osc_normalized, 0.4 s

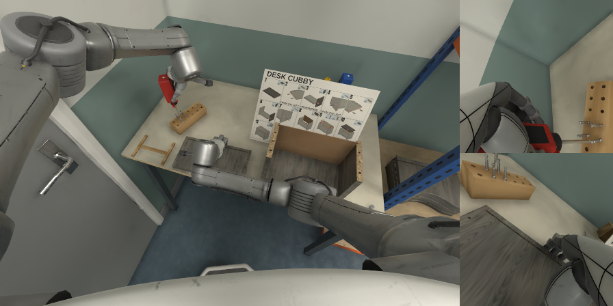R 609 18 806, -2 1 -100, 94 -35 -2, 104, tips 6 -37 116, 25 137 117, 7 136 118, -12 136 115. L 794 154 1008, -3 43 -90, -99 -12 -3, 35, tips 14 -24 134, 25 -74 135, 7 -76 136, -11 -76 131. Base. Head -5 56. Camera 126 -6 1568, 56 -5 -83, -9 -100 0

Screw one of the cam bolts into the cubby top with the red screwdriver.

[0.000, 0.000, 0.000, 0.000, 0.000, 0.000, -1.00, 0.000, 0.000, 0.000, 0.000, 0.000, 0.000, 0.000, 0.000, 0.000, 0.000, 0.000, 0.000, 0.000, 0.000, 0.000, 0.000, 0.000, 0.000, 0.61, 0.000, 0.000, 0.000, 0.000, 0.000, 0.000, 0.000, 0.000, 0.000, 0.000, 0.000, 0.000, 0.000, 0.000, 0.000, 0.000, 0.000]
